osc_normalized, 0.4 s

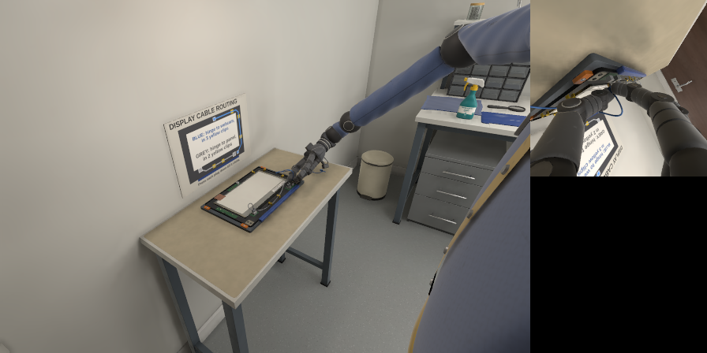R 769 -418 873, 11 90 -42, -82 32 48, 42, tips 0 -17 180, 15 -3 170, -15 97 175. Base. Camera 164 330 1468, 61 -59 -52, -72 -70 -5

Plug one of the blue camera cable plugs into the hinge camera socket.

[-0.003, 0.001, -0.030, 0.000, 0.000, 0.000, 0.65, 0.000, 0.000, 0.000, 0.000, 0.000, 0.000, 0.000, 0.000, 0.000, 0.000, 0.000, 0.000]
